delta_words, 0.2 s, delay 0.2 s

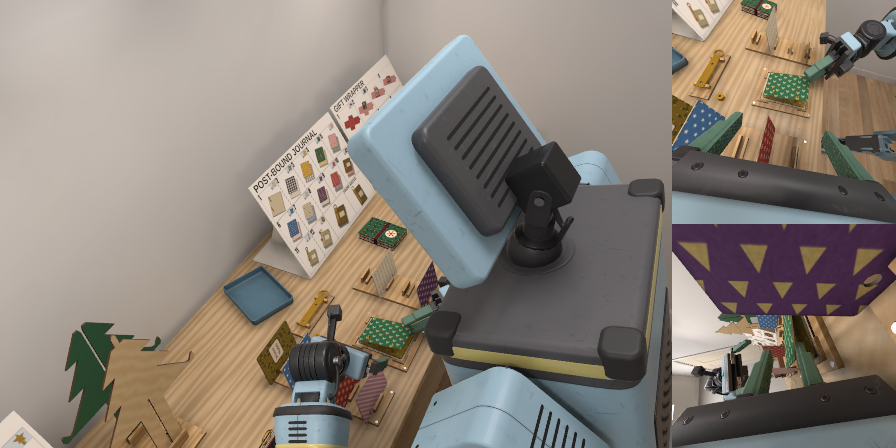R 96 1007 834, -93 20 -30, 17 98 13, 32. L -26 926 703, 32 71 62, 89 -1 -46, 110. Base. Camera 1056, -5 64 77, 100 7 0

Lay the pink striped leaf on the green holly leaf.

R right 1 away 3 tipaway 0 open 2 B500500500
